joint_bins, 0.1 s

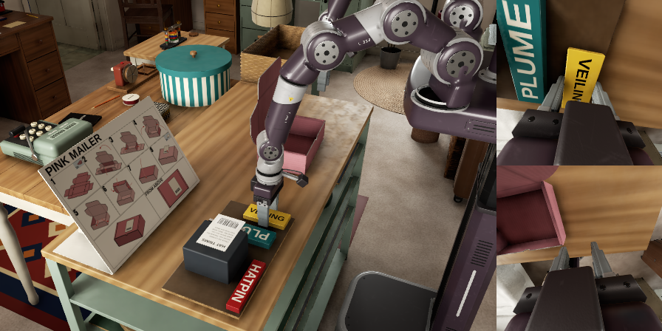R joints -1 34 29 95 0 21 -3, 444 -182 1042, 1 0 -100, 7 -100 0, 44. L joints 27 58 41 64 0 16 -26, 416 368 883, 0 0 -100, 1 -100 0, 54. Torso joints 908. Base. Camera 57 1255 1689, 35 -75 -56, -91 -42 0

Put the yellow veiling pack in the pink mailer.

128 128 128 128 128 128 128 120 128 122 129 132 128 129 128 137 128 128 128 128
